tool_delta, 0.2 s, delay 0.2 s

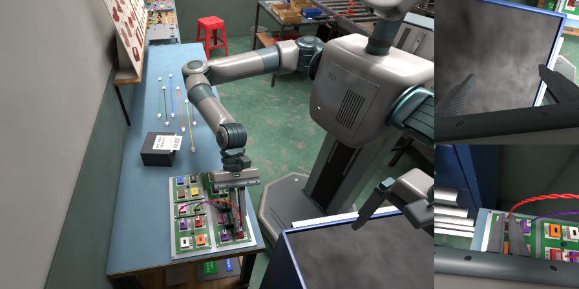R 60 652 332, 9 75 -66, -99 -2 -16, 8. L 308 445 171, 0 100 0, -47 0 88, 128. Base. Camera 1509, -1 70 72, 100 1 0

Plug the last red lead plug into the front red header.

R494501507502500501492 L500499501500500500500 B500500500
